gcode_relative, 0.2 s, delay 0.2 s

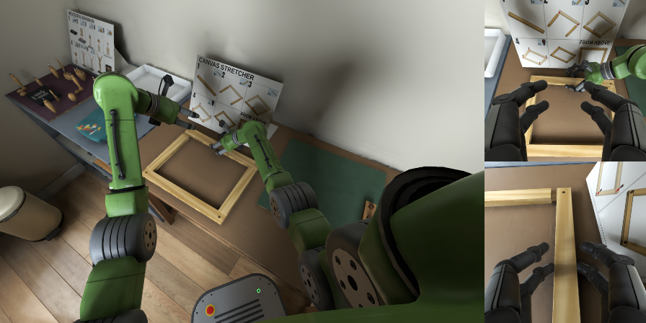R 703 -114 29, 56 44 -70, 62 -79 0, 46, tips 18 -31 147, 18 31 147, -18 24 146, -18 -23 146. L 649 -10 264, 41 -49 -77, -76 -64 0, 53, tips 18 35 146, 18 -35 146, -18 -34 146, -18 34 146. Base. Head -19 54. Camera 103 -24 727, 55 -19 -81, -32 -95 0

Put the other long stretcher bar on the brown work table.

T1 G91 G1 X-1.4 Y1.1 Z-0.1 A0.0 B0.0 C0.4 S45.8
T2 G91 G1 X0.0 Y0.0 Z0.0 A0.0 B0.0 C0.0 S53.5
